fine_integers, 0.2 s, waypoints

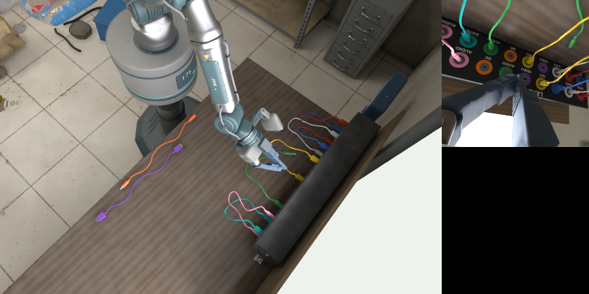R 678 -234 141, 81 -2 -59, 4 100 3, 0. Base. Camera 658 -609 1067, -18 34 -92, 87 50 1
67761,-23434,14051,587,22009,73,0,0,0,0

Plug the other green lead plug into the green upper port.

62512,-22087,13925,-925,22913,1300,0,28,80,3
